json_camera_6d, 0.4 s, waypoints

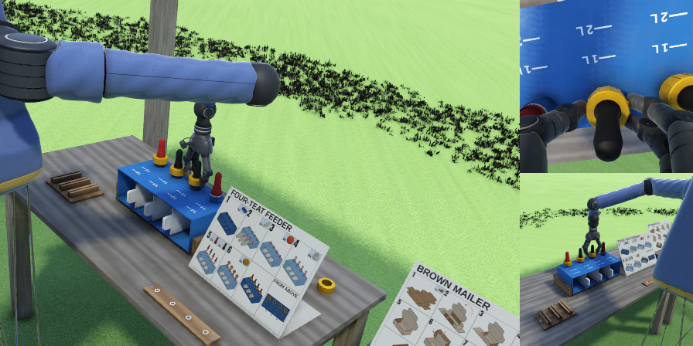R -224 17 2000, -14 89 43, -54 -43 72, 48, tips 0 -36 176, 15 35 178, -15 34 178. Base. Camera 1093, 14 -89 -43
{"arm": {"position": [-0.224, 0.017, 2.000], "rotation": [-0.830, 0.128, -0.544, -0.540, -0.433, 0.722], "gripper": 0.048, "thumb": [0.000, -0.036, 0.176], "index": [0.015, 0.035, 0.178], "middle": [-0.015, 0.034, 0.178]}, "base": [0.000, 0.000, 0.000]}

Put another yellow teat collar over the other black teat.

{"arm": {"position": [-0.226, 0.020, 1.998], "rotation": [-0.970, -0.213, 0.116, 0.195, -0.397, 0.897], "gripper": 0.033, "thumb": [0.000, -0.022, 0.173], "index": [0.015, 0.024, 0.176], "middle": [-0.015, 0.023, 0.176]}, "base": [0.000, 0.000, 0.000]}
